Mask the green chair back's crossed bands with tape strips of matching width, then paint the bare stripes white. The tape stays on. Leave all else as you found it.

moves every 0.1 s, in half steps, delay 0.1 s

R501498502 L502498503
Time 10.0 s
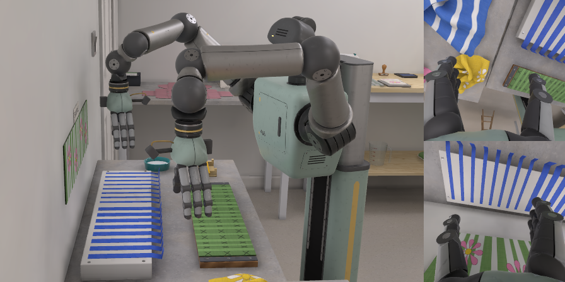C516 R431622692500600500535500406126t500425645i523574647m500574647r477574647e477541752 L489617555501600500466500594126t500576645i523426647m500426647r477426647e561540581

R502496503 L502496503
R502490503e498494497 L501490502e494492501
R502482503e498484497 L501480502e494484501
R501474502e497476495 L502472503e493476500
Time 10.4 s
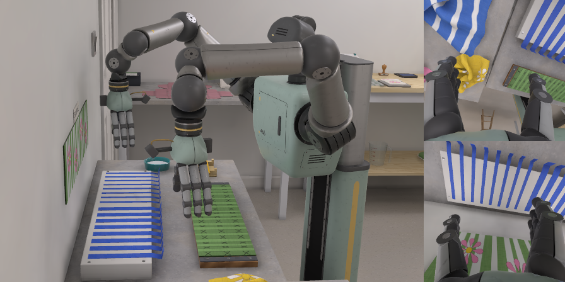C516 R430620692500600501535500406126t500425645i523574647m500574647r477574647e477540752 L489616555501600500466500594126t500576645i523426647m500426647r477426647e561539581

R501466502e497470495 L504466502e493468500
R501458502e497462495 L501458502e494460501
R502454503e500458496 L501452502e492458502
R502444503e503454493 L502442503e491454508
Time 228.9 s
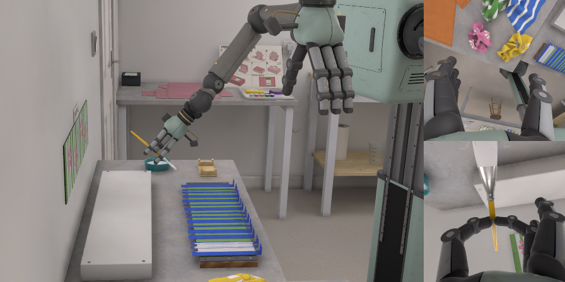C516 R455645731433574493505495400002t500488629i523578645m500507630r477577645e544533768 L542545493501600500461500592126t500576645i523426647m500426647r477426647e612468522

R539500403501498497500e471510483
R538500406501498497500e465512477
R536496405499496498500e463514474
R539500403e461518470
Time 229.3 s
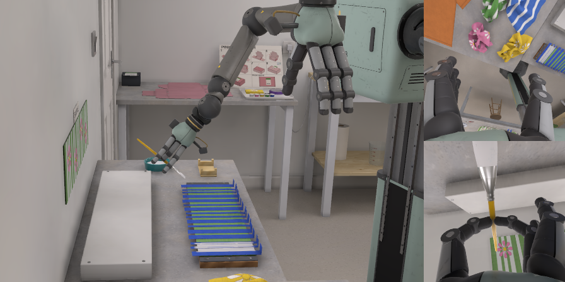C516 R463645710434575491507495400002t500488629i523578645m500507630r477577645e539535764 L542545493501600500461500592126t500576645i523426647m500426647r477426647e612468522

R540498400501498497500
R541500402501498497500
R538500406
R540500405499496498500
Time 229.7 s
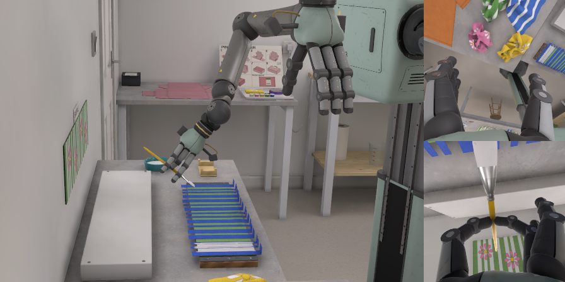C516 R471645688436576490509495401002t500488629i523578645m500507630r477577645e530539757 L542545492501600500460500592126t500576645i523426647m500426647r477426647e612468522

R540498405
R540498405501498497500
R538500406501498497500e452534426
R538500401501496497500
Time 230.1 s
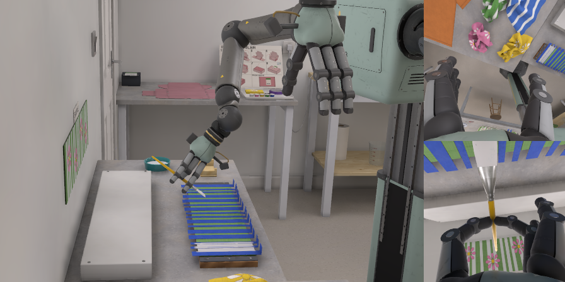C516 R480645667437577489511494401002t500488629i523578645m500507630r477577645e521546746 L542545492501600500461500592126t500576645i523426647m500426647r477426647e612468522

R539500403
R540500405501498497500
R538500406
R538500409501498497500
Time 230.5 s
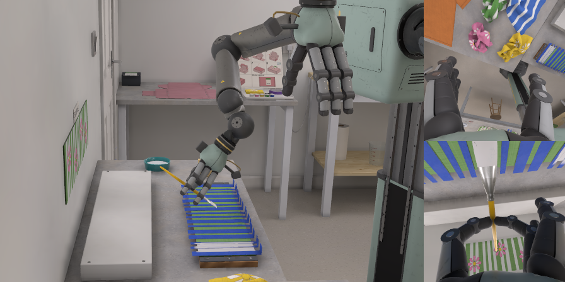C516 R488645645438578487513494401002t500488629i523578645m500507630r477577645e514558728 L542545492501600500461500592126t500576645i523426647m500426647r477426647e612468522

R538502409
R537506407500498500500
R533514412500498500500
R526520420e504528415
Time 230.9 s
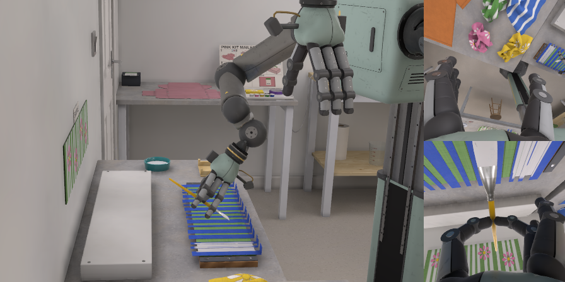C516 R496646624440578486514494401002t500488629i523578645m500507630r477577645e517577709 L542545492501600500461500592126t500576645i523426647m500426647r477426647e612468522

R517520440
R510516459
R506510480500498500500
hold
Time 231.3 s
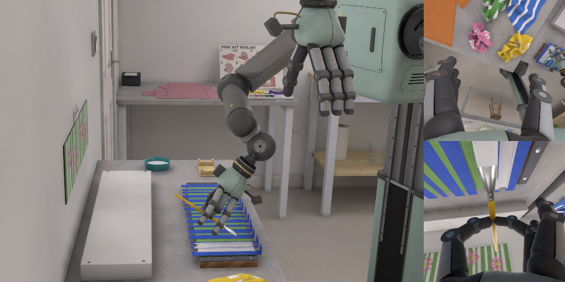C516 R500651610440579487514494401002t500488629i523578645m500507630r477577645e519581695 L542545492501600500461500592126t500576645i523426647m500426647r477426647e612468522

hold
hold
hold
hold
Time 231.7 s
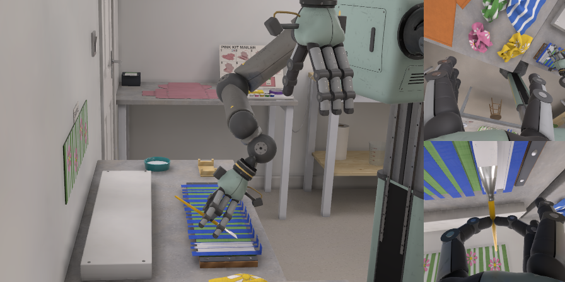C516 R500651609440579486515494401002t500488629i523578645m500507630r477577645e518581694 L542545492501600500461500592126t500576645i523426647m500426647r477426647e612468522

hold
hold
hold
hold
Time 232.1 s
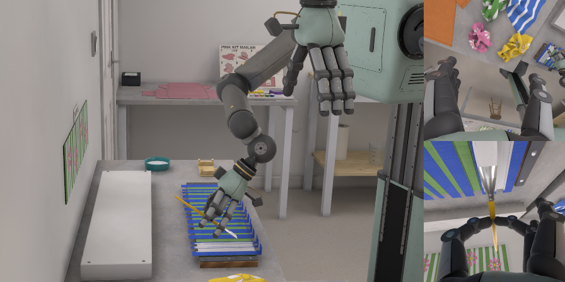C516 R500651609440579486516494401002t500488629i523578645m500507630r477577645e518581694 L542545492501600500460500592126t500576645i523426647m500426647r477426647e612468522

hold
R501498506
hold
hold
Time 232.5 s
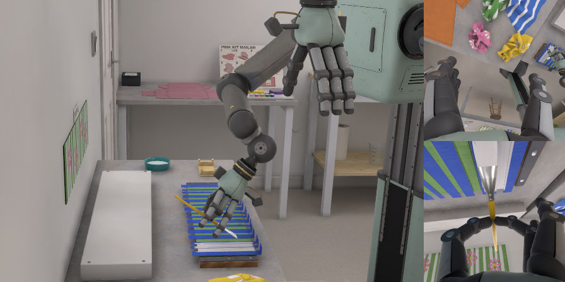C516 R500651609440579486516494401002t500488629i523578645m500507630r477577645e518581694 L542545492501600500461500592126t500576645i523426647m500426647r477426647e612468522

hold
R483510499
R466520498
R468526498
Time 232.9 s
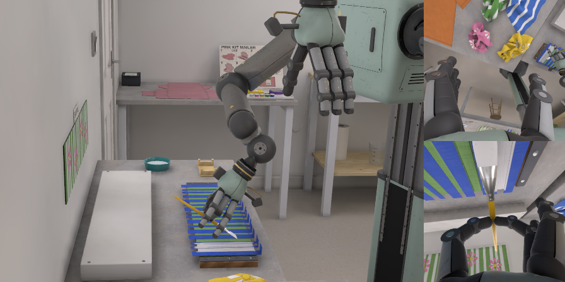C516 R499652609440579486516494401002t500488629i523578645m500507630r477577645e517579694 L543545492501600500461500592126t500576645i523426647m500426647r477426647e612468522

R484528501
R487518501
R478502499
R468498498
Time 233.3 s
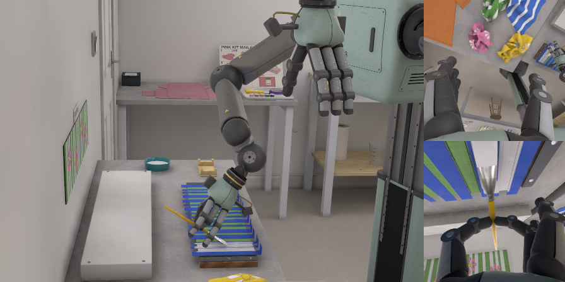C516 R493658609440579486515494401002t500488629i523578645m500507630r477577645e513574692 L542545492501600500461500592126t500576645i523426647m500426647r477426647e612468522

R457498498
R447498498e482472490
R446496496
R470478497
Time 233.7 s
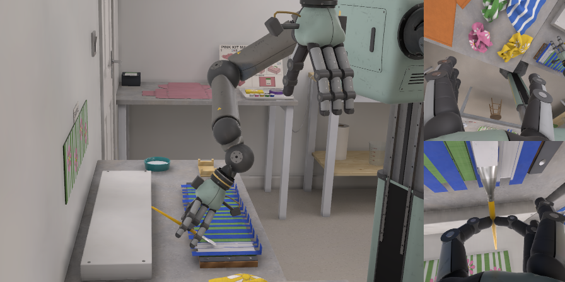C516 R484658608440579486515494401002t500488629i523578645m500507630r477577645e510570691 L542545492501600500460500592126t500576645i523426647m500426647r477426647e612468522

R506464506
R543470516
R570484525
R582494530
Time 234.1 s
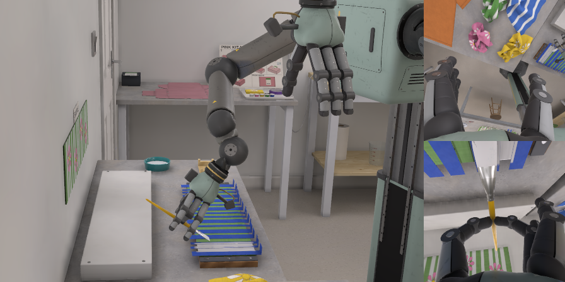C516 R484653608440579486516494401002t500488629i523578645m500507630r477577645e510569693 L542545492501600500461500592126t500576645i523426647m500426647r477426647e613468522

R582500530e526538515
R581504528e532544513
R575504527e540550515
R565506526e539544514
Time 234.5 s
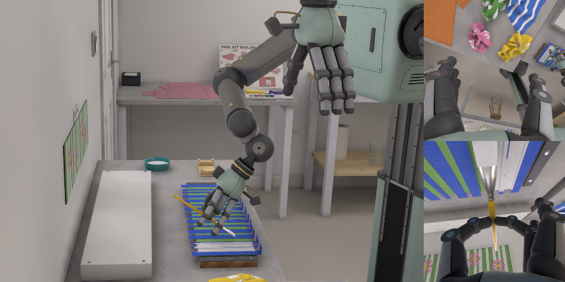C516 R501652614440579486516494401002t500488629i523578645m500507630r477577645e516578697 L542545492501600500460500592126t500576645i523426647m500426647r477426647e612468522

R549510519e526526508
R524520509e494494490
R505528504e472470477
R484518501e469464479
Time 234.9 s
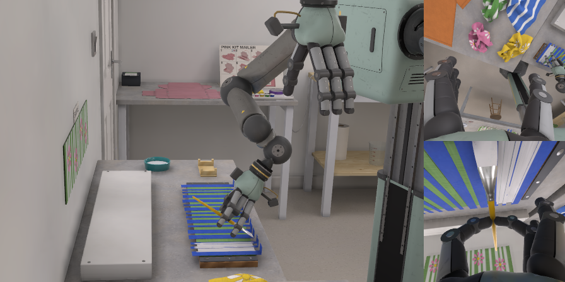C516 R512655618440579486516494401002t500488629i523578645m500507630r477577645e520583699 L543545492501600500460500592126t500576645i523426647m500426647r477426647e612468522

R473506498e475468487
R461500498e474464492
R450498498e470456490
R441496496
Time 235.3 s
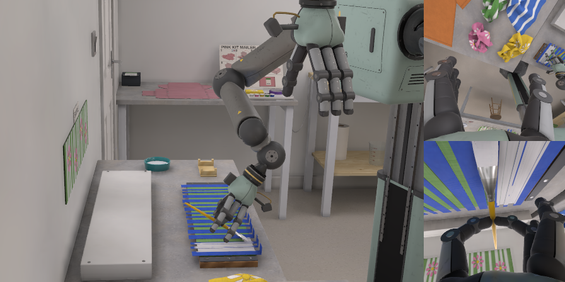C516 R506658617440579486515494401002t500488629i523578645m500507630r477577645e514576696 L542545492501600500461500592126t500576645i523426647m500426647r477426647e612468522

R436496495
R436498495
R436498495
R437498497e485468491
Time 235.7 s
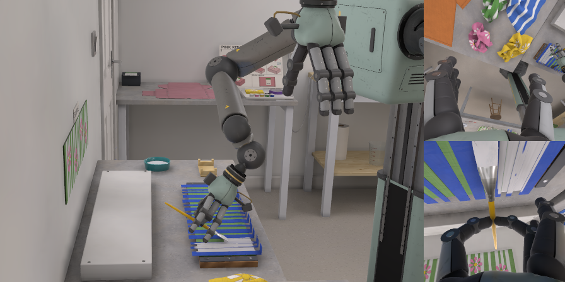C516 R492658616440579486515494401002t500488629i523578645m500507630r477577645e509567694 L542545492501600500461500592126t500576645i523426647m500426647r477426647e612468522

R437498497e487472490
R439496496e489478490
R441498496e491482489
R450496495
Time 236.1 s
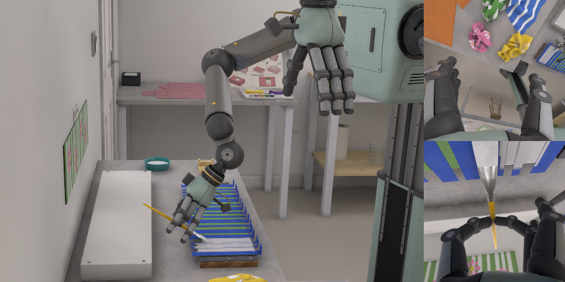C516 R478658614440579486515494401002t500488629i523578645m500507630r477577645e506562693 L542545492501600500461500592126t500576645i523426647m500426647r477426647e613468522

R470494497
R491478501
R514466508
R552472520
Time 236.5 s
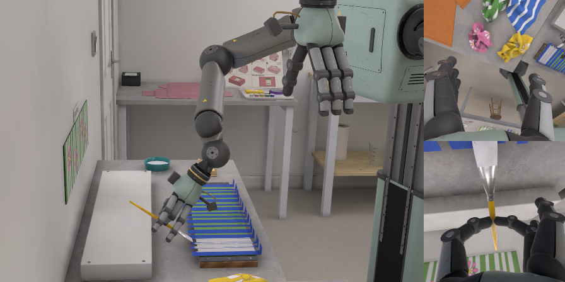C516 R470656613440579486515494401002t500488629i523578645m500507630r477577645e505559692 L542545492501600500461500592126t500576645i523426647m500426647r477426647e613468522

R586486534
R604496539e514526527
R604500539e519532519
R600502537e527544517
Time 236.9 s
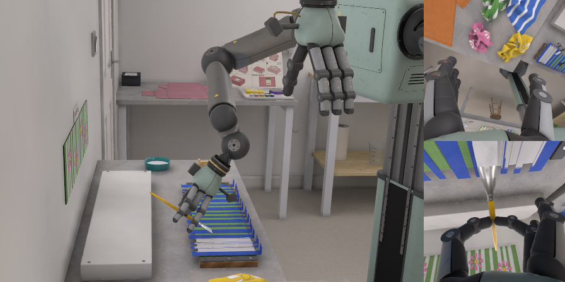C516 R486652619440579486516494401002t500488629i523578645m500507630r477577645e507562699 L542545492501600500461500592126t500576645i523426647m500426647r477426647e613468522

R595504536e535558518
R580506531e538558516
R560510522e530544510
R533522512e504506491
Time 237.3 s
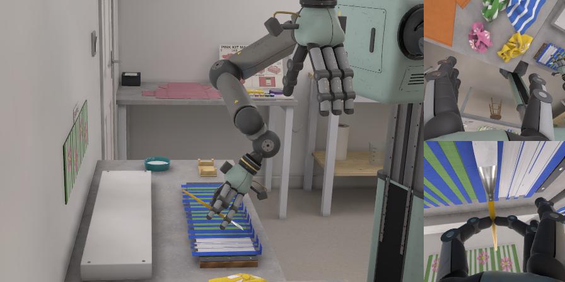C516 R506653626440579485516494401002t500488629i523578645m500507630r477577645e513573703 L542545492501600500460500592126t500576645i523426647m500426647r477426647e612468522

R507528503e479472473
R484518501e474462476
R474506500e477466486
R461500498e475460487
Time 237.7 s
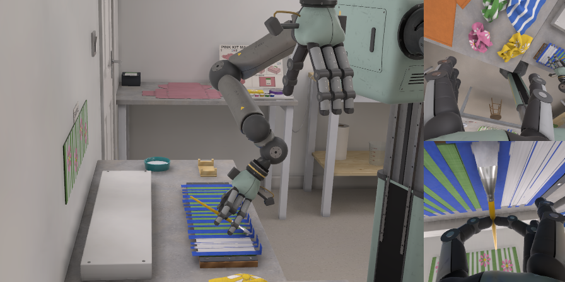C516 R509658628439578486516494401002t500488629i523578645m500507630r477577645e512571700 L542545492501600500461500592126t500576645i523426647m500426647r477426647e612468522

R450498498e475454487
R440496497e478452490
R439498496e481458493
R435498493e484462493
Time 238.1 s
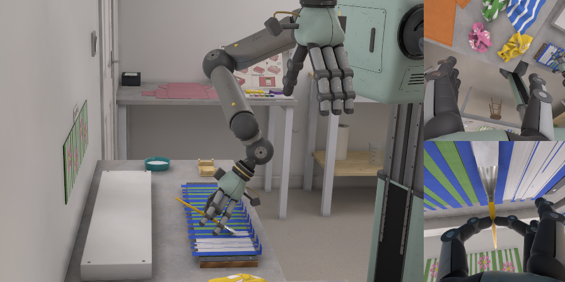C516 R499658627440578486515494401002t500487629i523578645m500507630r477577645e507562698 L542545492501600500460500592126t500576645i523426647m500426647r477426647e612468522

R435498493e487468494
R436496495e489472493
R437498497
R436498495
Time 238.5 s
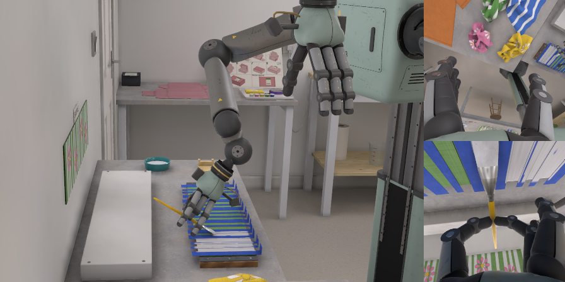C516 R484658625440579486515494401002t500487629i523578645m500507630r477577645e504555697 L542545492501600500461500592126t500576645i523426647m500426647r477426647e612468522

R437498497
R453496496
R471494499
R491478501
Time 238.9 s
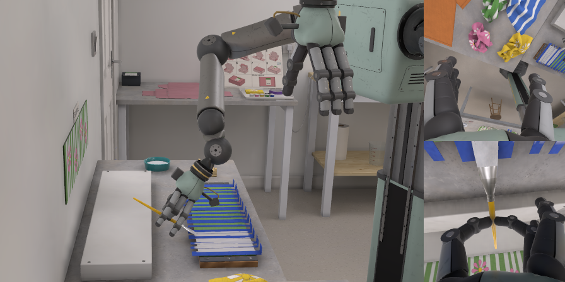C516 R471658624440579486515494401002t500487629i523578645m500507630r477577645e503552696 L542545492501600500460500592126t500576645i523426647m500426647r477426647e613468522

R507464503e495482503
R510472501e496486500
hold
R502498503
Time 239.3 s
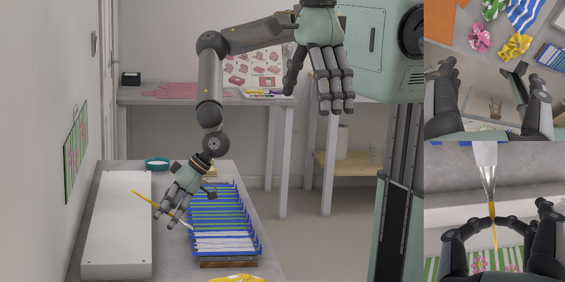C516 R470653624440578486516494401002t500487629i523578645m500507630r477577645e502549697 L542545492501600500461500592126t500576645i523426647m500426647r477426647e613468522

hold
R502496503
R511486507500506504500
R523474514501512509500
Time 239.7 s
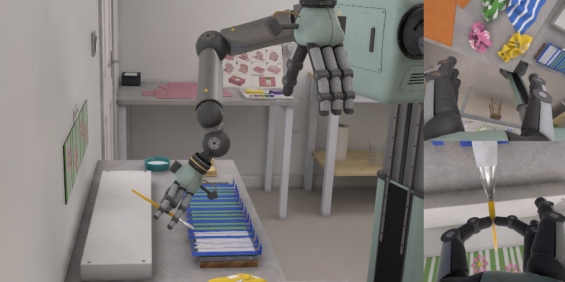C516 R470653624440579486515494401002t500487629i523578645m500507630r477577645e502549698 L542545492501600500461500592126t500576645i523426647m500426647r477426647e612468522

R535460530500520512500
R535454549499522514500
R515466573500514512500
R490486595e502464572
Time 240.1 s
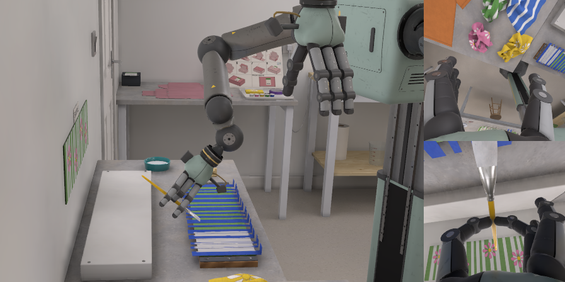C516 R476645630432573494504495400002t500487629i523578645m500507630r477577645e504554701 L542545492501600500461500592126t500576645i523426647m500426647r477426647e613468522

R479498607e498434581
R478502610e505430581
R479502607e517442588
R480500604e534462597
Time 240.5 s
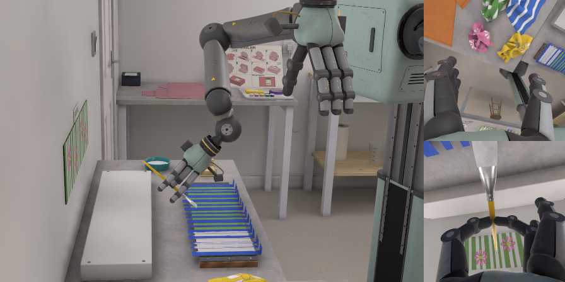C516 R473644652430572496501495400002t500487629i523578645m500507630r477577645e504543718 L542545492501600500461500592126t500576645i523426647m500426647r477426647e612468522

R481498603498500501500e549480606
R480498604e562494605
R480500604e570502598
R479500602e572504587
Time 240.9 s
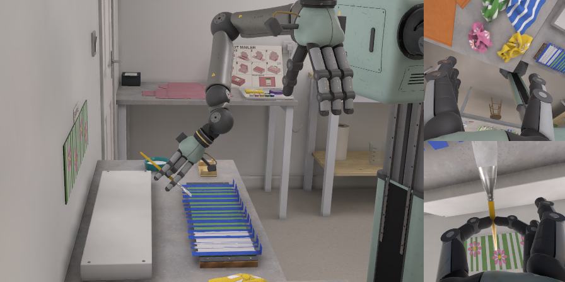C516 R468644675431572496501495400002t500487629i523578645m500507630r477577645e515538741 L542545492501600500460500592126t500576645i523426647m500426647r477426647e612468522

R478500605e572502575
R477498604e566496561
R479498602
R480500604
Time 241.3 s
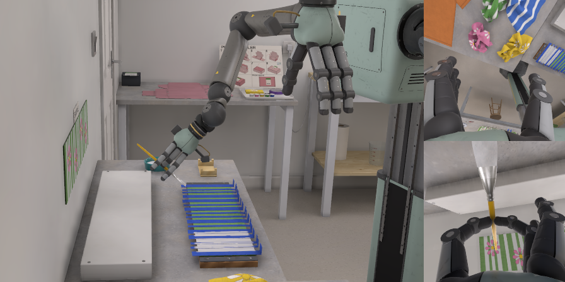C516 R463644697431572496501495400002t500487629i523578645m500507630r477577645e530538758 L542545493501600500460500592126t500576645i523426647m500426647r477426647e612468522

R481500603
R481500606
R480500604
R480500604
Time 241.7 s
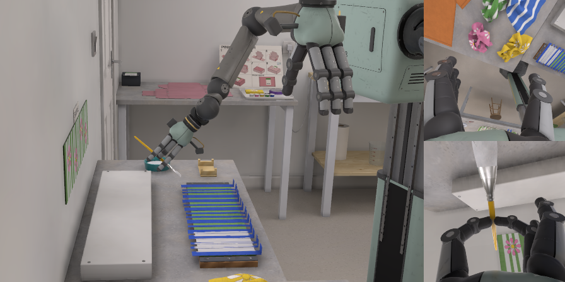C516 R458645720431572495501495400002t500487629i523578645m500507630r477577645e540534765 L542545492501600500461500592126t500576645i523426647m500426647r477426647e612468522

R480500604
R478500605
R480500604501500502500
R481500606
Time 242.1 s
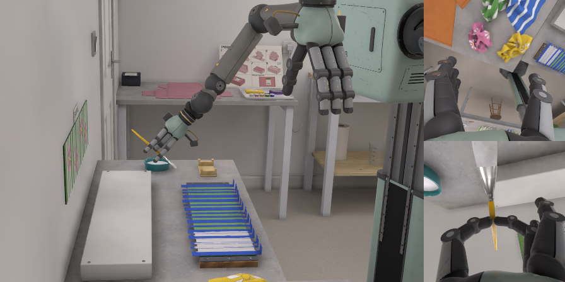C516 R453645743431572495501495400002t500487629i523578645m500507630r477577645e545532768 L542545493501600500461500592126t500576645i523426647m500426647r477426647e612468522

R480498601
R480498601
R480498601
R482500600
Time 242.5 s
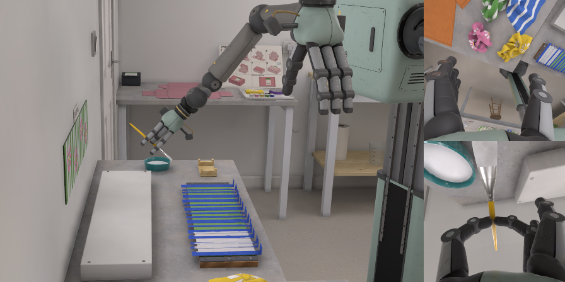C516 R448645766430572495502495400002t500487629i523578645m500507630r477577645e545533768 L542545493501600500461500592126t500576645i523426647m500426647r477426647e612468522

R487500578
R492498552
R497498525
hold
